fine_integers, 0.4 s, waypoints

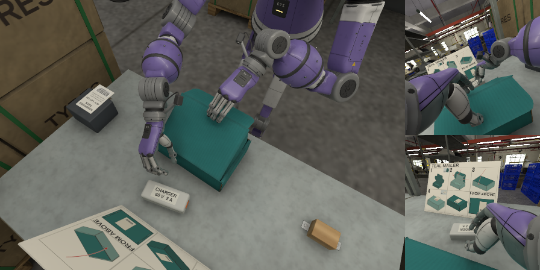R 671 -21 91, 8 57 -81, 100 -1 9, 27, tips 15 26 124, 21 69 125, 4 68 125, -12 69 121. L 467 18 178, 25 -21 -94, -97 1 -26, 61, tips 15 -8 124, 21 -85 125, 4 -84 125, -12 -85 122. Base. Camera 836 194 702, -43 -27 -86, -55 83 2
67051,-2095,9131,-18870,-19161,-6888,2734,1495,2589,12403,2092,6865,12501,369,6780,12499,-1203,6876,12134,46688,1758,17771,-21224,22123,-5143,6092,1515,-850,12406,2080,-8455,12534,390,-8429,12541,-1239,-8465,12186,0,0,0

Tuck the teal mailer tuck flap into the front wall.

66119,-1430,7325,-18891,-19172,-6918,2709,1493,2606,12454,2091,6882,12504,370,6796,12505,-1205,6870,12137,46699,1746,17761,-21217,22126,-5161,5986,1513,-1053,12407,2079,-8458,12531,390,-8444,12544,-1237,-8419,12184,-3,-11,1
